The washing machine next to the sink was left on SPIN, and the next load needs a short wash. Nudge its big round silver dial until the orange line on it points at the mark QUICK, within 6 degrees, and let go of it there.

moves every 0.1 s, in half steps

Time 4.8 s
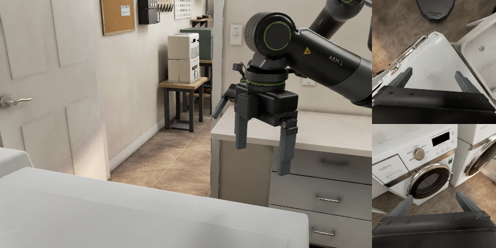C520 R532586512448568449432503574110e619534582 L532563391500600500544500410110e600535399

R504498498500500500476 L504498498
R494496487499496503500 L502498499
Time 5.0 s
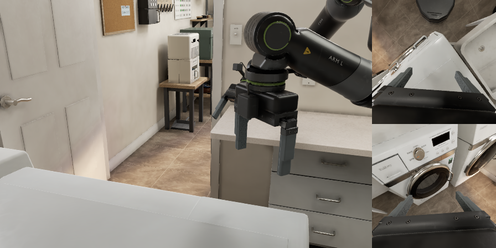C520 R532586512448568449432504574110e619534582 L532563391500600500544500410110e600535399

R478492473499488507500 L500496500499500503500
R465490457499480512500 L495492498500500504500
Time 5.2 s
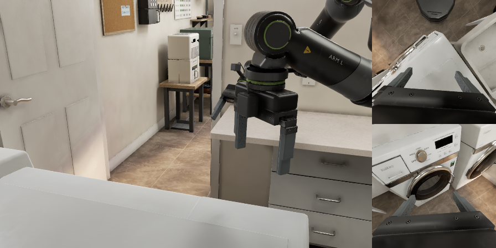C520 R529586508449566445428501569089e617536580 L531563391499600500544500410110e600535399

R451488443499476516500 L490490498500500504500
R448486436497474517500 L488486497499500507500
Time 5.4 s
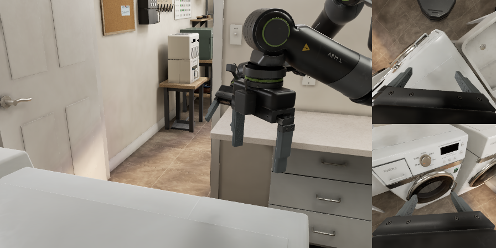C520 R523585501450562439421497562086e613542575 L529562391497600499544501410110e599534398

R447486434496472520500 L486484498498502510500
R448486436496472520500 L484480499498502510500
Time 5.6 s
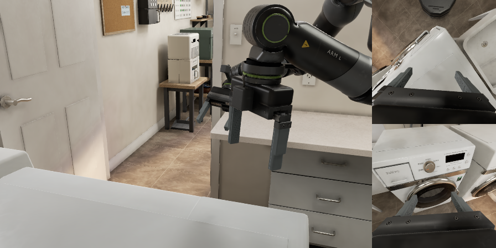C520 R516583493453557433415492553086e607547569 L527560391493600499543502410110e599534398

R450486435496474520500 L480478500498500510500
R452488434495476522500 L478476499497500512500
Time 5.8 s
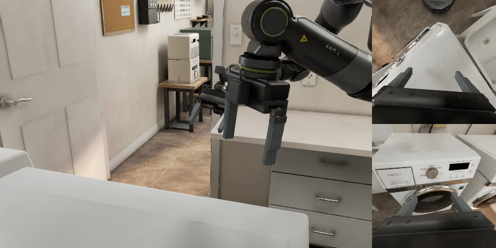C520 R510582486456552427411487544086e601551563 L524557391489599498544502410110e598532398

R452490434495476522500 L477476498497502512500
R451490432495476522500 L477474498497502512500
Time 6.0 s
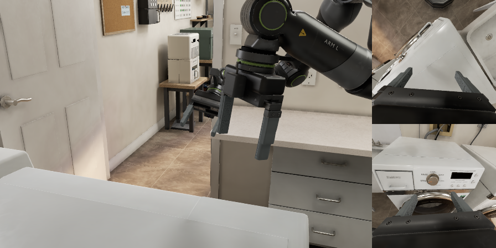C520 R505581479459547422409480536086e596554555 L521555391485599496543503410110e597531398

R453490432494478525500 L477474498498502514500
R454492431494478525500 L479474499498502514500
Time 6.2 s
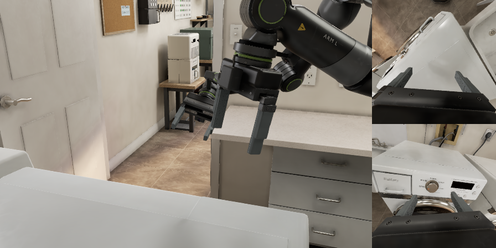C520 R500581473461542418408474531086e590557547 L519553390481598496542504409110e596530398

R456494430494478525500 L482474500497500512500
R462496432494480525500 L482474500498500510500
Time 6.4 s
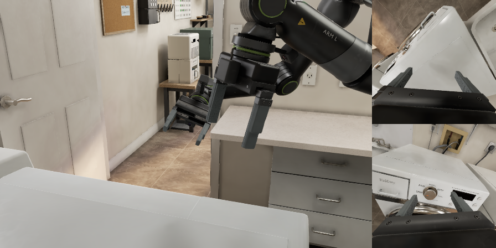C520 R494580463465535413409464522086e583557539 L516549390475597494542505409110e596529399

R469500437495484522500 L483476501498502510500
R478500448495488518500 L487478500498502510500
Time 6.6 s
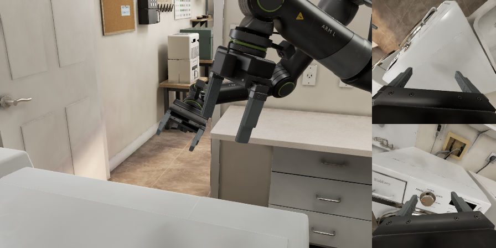C520 R490581456468530410411457518086e578557532 L513547391472596494541506409110e595528399

R486500460496490515500 L491482500499502507500
R493502475498494510500 L494486501499500507500
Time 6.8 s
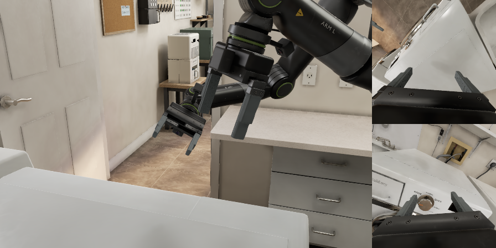C520 R488581452469527409413453515086e575557527 L512545390469595494540507409110e595527398

R498502486500496504500 L496490502
R501498493499498503500 L500494500
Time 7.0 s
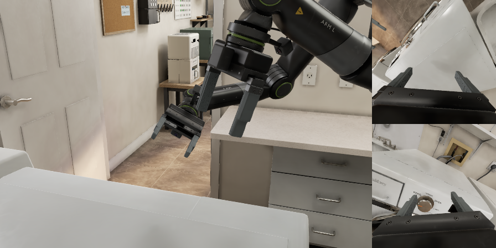C520 R488581451470526408413452514086e574557525 L511545391468595493540507409110e594527399

hold
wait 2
R504498498
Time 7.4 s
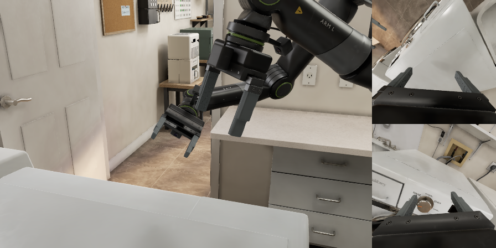C520 R488581451470526408413452515086e574557525 L511545391468595493540507409110e594527399

L506498499
R505496497 L508496498
